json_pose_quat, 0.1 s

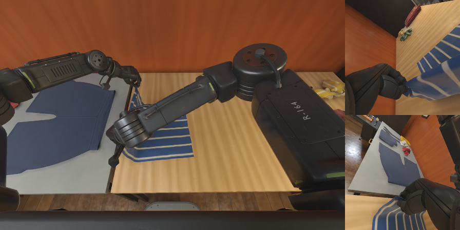R 334 176 983, -1 -1 -100, 55 84 -1, 0, tips 14 40 102, 18 50 106, 6 45 104, -11 42 102, -23 43 92. L 625 173 983, 25 -1 -97, -30 95 -9, 0, tips 15 -39 102, 19 -49 106, 7 -43 104, -11 -40 102, -23 -42 92. Base. Head 0 54. Camera 127 2 1446, 58 0 -82, 0 -100 0
{"right": {"position": [0.334, 0.176, 0.983], "rotation": [0.002, -0.285, -0.958, 0.005], "gripper": 0.000, "thumb": [0.014, 0.040, 0.102], "index": [0.018, 0.050, 0.106], "middle": [0.006, 0.045, 0.104], "ring": [-0.011, 0.042, 0.102], "little": [-0.023, 0.043, 0.092]}, "left": {"position": [0.625, 0.173, 0.983], "rotation": [0.124, -0.157, 0.980, -0.024], "gripper": 0.000, "thumb": [0.015, -0.039, 0.102], "index": [0.019, -0.049, 0.106], "middle": [0.007, -0.043, 0.104], "ring": [-0.011, -0.040, 0.102], "little": [-0.023, -0.042, 0.092]}, "base": [0.000, 0.000, 0.000], "head": [-0.001, 0.950]}

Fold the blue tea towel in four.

{"right": {"position": [0.334, 0.171, 0.982], "rotation": [-0.001, -0.290, -0.957, 0.000], "thumb": [0.019, 0.071, 0.078], "index": [0.016, 0.024, 0.092], "middle": [0.004, 0.036, 0.099]}, "left": {"position": [0.626, 0.170, 0.982], "thumb": [0.020, -0.073, 0.077], "index": [0.016, -0.023, 0.093], "middle": [0.004, -0.034, 0.099]}, "head": [-0.002, 0.949]}
